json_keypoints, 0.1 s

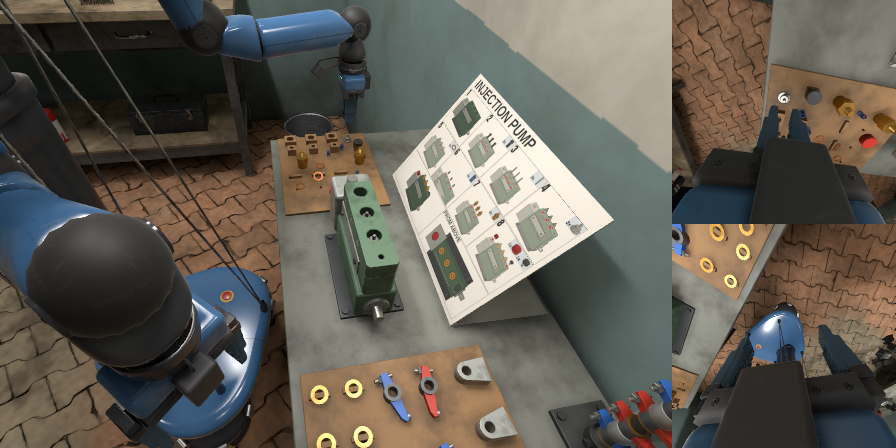R 333 -360 182, 0 0 -100, -50 -87 0, 94. L 470 379 86, 0 0 -100, 23 -97 0, 18. Base. Camera 476 -474 590, -2 67 -74, 100 7 3
{"right": {"points": [332.6, -360.5, 301.5, 361.0, -310.9, 181.6, 304.0, -409.6, 181.5]}, "left": {"points": [469.7, 379.2, 205.7, 474.4, 360.9, 85.7, 465.6, 397.8, 85.7]}, "base": [0.0, 0.0, 0.000]}

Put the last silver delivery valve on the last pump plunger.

{"right": {"points": [332.6, -360.1, 301.9, 361.0, -310.6, 182.0, 304.0, -409.3, 181.8]}, "left": {"points": [469.8, 379.2, 197.4, 474.6, 361.0, 77.4, 465.7, 397.8, 77.4]}, "base": [-0.1, 0.1, 0.000]}
